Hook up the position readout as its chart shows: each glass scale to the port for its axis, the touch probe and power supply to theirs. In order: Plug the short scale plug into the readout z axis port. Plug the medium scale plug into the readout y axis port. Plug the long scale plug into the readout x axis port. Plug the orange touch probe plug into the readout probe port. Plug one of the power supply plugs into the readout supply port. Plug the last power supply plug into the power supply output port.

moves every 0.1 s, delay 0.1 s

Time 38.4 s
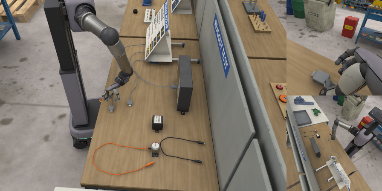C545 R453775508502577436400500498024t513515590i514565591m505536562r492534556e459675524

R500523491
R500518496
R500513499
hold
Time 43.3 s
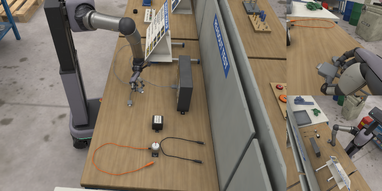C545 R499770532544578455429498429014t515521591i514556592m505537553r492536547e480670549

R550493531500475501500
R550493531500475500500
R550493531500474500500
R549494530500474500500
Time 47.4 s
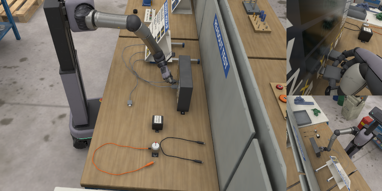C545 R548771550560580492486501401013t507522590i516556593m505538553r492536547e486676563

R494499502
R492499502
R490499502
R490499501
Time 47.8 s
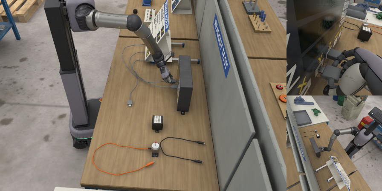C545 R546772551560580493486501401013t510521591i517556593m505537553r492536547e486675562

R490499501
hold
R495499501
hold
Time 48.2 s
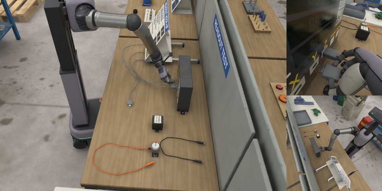C545 R544772551560580493486501401013t510521591i517556593m505537553r492536547e486674562

Rt504520490
hold
hold
hold
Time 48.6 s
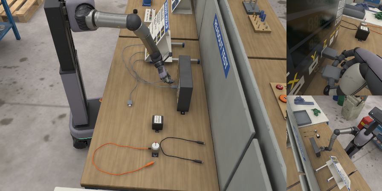C545 R544772551560580493486501401013t509521591i517556593m505537553r492536547e486674562

R502498501499502498500
R504498501499504496500
R506498501498505494500
R507498500498505493500
R508499500
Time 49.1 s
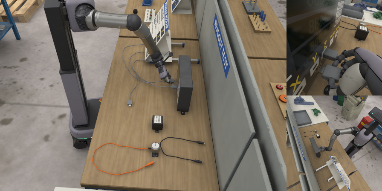C545 R545771551562578490483501401013t509522591i517556593m505537553r492536547e486675563

R508498500499503497500
R507499500501503499500
R507499500502503499500
R507499501503504499500t507520490i502479487
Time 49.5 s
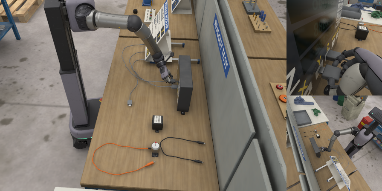C545 R548771551565575487479500402013t509522591i517556593m505537553r492536547e487678564

R508499501504504499500
R510499501504504499500
R511499500503503499500
R512499499
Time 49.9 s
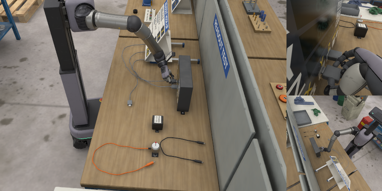C545 R549771551565575487475505403013t509522591i514557593m505537553r492536547e487679564

R513499499501501499500
hold
hold
hold
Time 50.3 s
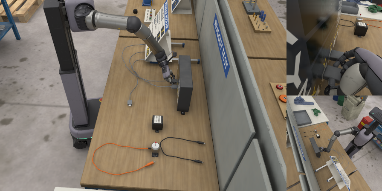C545 R550771550565575487473506404013t508522590i514557593m505538553r492536547e487679564

hold
R506500501
R503500501
R501500501499499500500
R498500501498498500500
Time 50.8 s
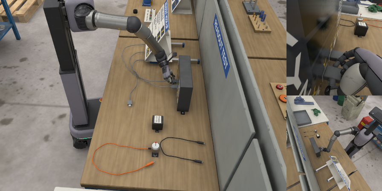C545 R550771550565575487474506404013t508522590i514557593m505538553r492536547e487679564

R496500501496496501500
R494499501495494501500
R494499501495495501500
hold
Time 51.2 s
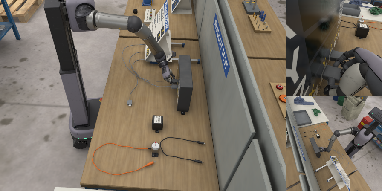C545 R550771550565575487477503403013t510522591i514557593m505538553r492536547e487678564

hold
hold
hold
hold
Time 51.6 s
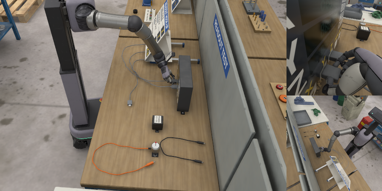C545 R549771551565575487480500402013t512521591i514556593m505537553r492536547e487678565

R500498500
R503498500
R505498500
R506498500
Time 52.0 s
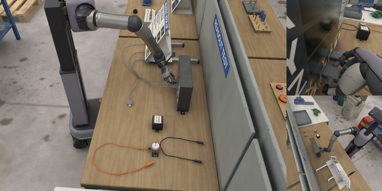C545 R549771551565575487480500402013t512521591i514556593m505537553r492536547e487678565

R506499500t503520490
hold
R503499500
R501499501t504515494i503483491
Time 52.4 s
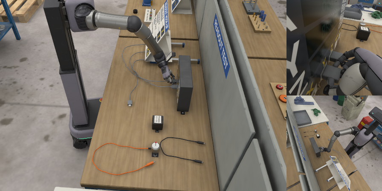C545 R550771550565575486480500402013t510521591i514557593m505537553r492536547e487679565

Rt502505499i501493498
Rt500499500i500501500
Rt500498500i500502500
Rt500496501i500504500
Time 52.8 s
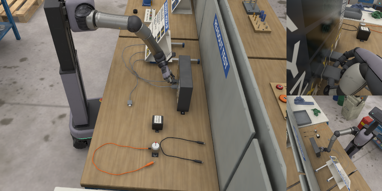C545 R550771550565575487480500402014t509521591i514557593m505537553r492536547e487679565

Rt500495501i500504500
Rt500496500i499504500
Rt500499499i499504500
R499499500t500501499i499504500
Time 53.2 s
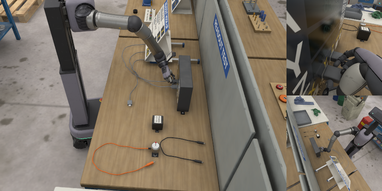C545 R550771551565575487480500402021t509516592i514560593m505538553r492536547e487679565

R497496500
R494492500i499504500
R487483501
R479474502t501500500m500500501r500500501
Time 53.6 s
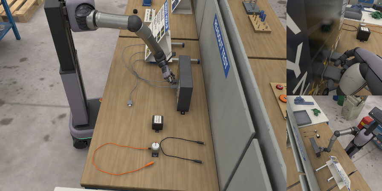C545 R549770550565575487480500402021t509517591i513563593m505537553r492536547e487676564

R467470500500504500500t502500500i500499499m500499505r500499504
R455471496500509500500t503497500i500501499m500499506
R446480488500517500500t503497500m500499506r500499505
R439490480501525500500m500500505r500499505
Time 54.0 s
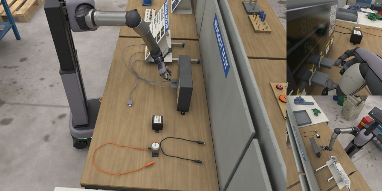C545 R539762550564575484475500403022t511516591i513564592m505536558r492535550e484666560

R435500474501532500500
R433505470501536501500
R432507469500538501500m500500501r500500501
R432508468500538501500r500500501
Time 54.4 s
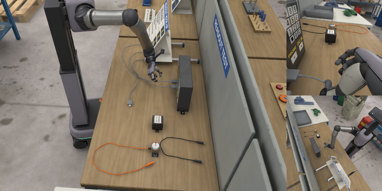C545 R520761541556575465446501416024t513514591i513565592m505536562r492534555e481665553

R432508468500538501500
R433508467500538501500e483510465
R434509468500539501500e480510463
R438510470501538501500i500499500e479513464
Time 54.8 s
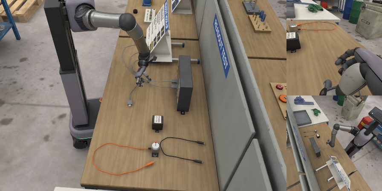C545 R498764530537576446417501444024t513514591i513565592m505536562r492534555e477667543

R448515475501537501500e483515472
R462519481501535501500
R477520489500529501500
R489517495500521501500
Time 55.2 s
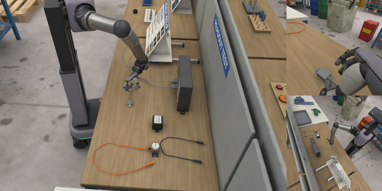C545 R483768523516577438403501476024t513514591i513564592m505536562r492534555e473671537

R496511499500513500500
hold
hold
R499500501
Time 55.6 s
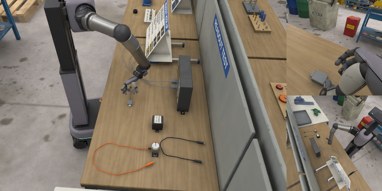C545 R480772521504577436400500495024t513514591i513564592m505536562r492534555e473676536

hold
hold
R499503498
R499507495
R500515490
